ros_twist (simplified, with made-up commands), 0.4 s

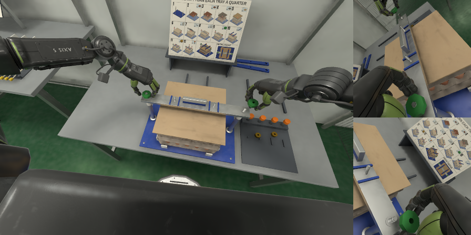R 442 -260 977, 0 0 -100, 90 43 0, 32, tips 16 24 124, 24 71 125, 6 71 125, -10 43 56, -22 42 51. L 469 178 950, 0 0 -100, -9 100 0, 45, tips 15 -17 124, 24 -77 126, 6 -77 125, -10 -40 66, -22 -39 60. Base. Camera 90 6 1413, 50 5 -86, 10 -99 0

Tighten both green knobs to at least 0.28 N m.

right_twist: {linear: {x: -0.026, y: 0.041, z: -0.014}, angular: {x: 0.00, y: 0.00, z: 0.00}}
right_gripper: {position: 0.016}
right_thumb: {thumb_x: 0.000, thumb_y: 0.000, thumb_z: 0.000}
right_index: {index_x: 0.000, index_y: 0.000, index_z: 0.000}
right_middle: {middle_x: 0.000, middle_y: 0.000, middle_z: 0.000}
right_ring: {ring_x: 0.000, ring_y: 0.000, ring_z: 0.000}
right_little: {little_x: 0.000, little_y: 0.000, little_z: 0.000}
left_twist: {linear: {x: 0.000, y: 0.000, z: 0.000}, angular: {x: 0.00, y: 0.00, z: 0.00}}
left_gripper: {position: 0.046}
left_thumb: {thumb_x: 0.000, thumb_y: 0.000, thumb_z: 0.000}
left_index: {index_x: 0.000, index_y: 0.000, index_z: 0.000}
left_middle: {middle_x: 0.000, middle_y: 0.000, middle_z: 0.000}
left_ring: {ring_x: 0.000, ring_y: 0.000, ring_z: 0.000}
left_little: {little_x: 0.000, little_y: 0.000, little_z: 0.000}
cmd_vel: {linear: {x: 0.000, y: 0.000}, angular: {z: 0.000}}
